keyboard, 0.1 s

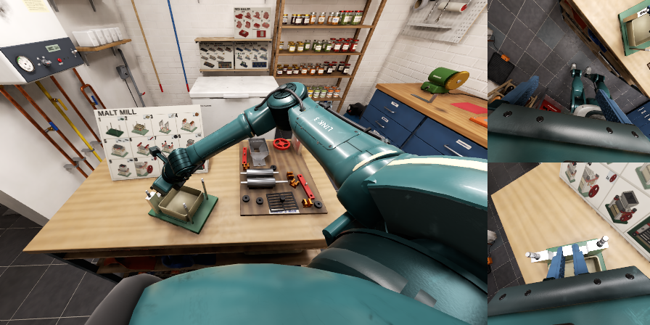R -288 455 362, -60 77 21, 33 0 94, 15. L -372 187 2, 0 100 0, 85 0 53, 110. Base. Head -32 43. Camera 554, 0 68 73, 100 0 0

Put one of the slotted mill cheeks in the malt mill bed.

R> x15
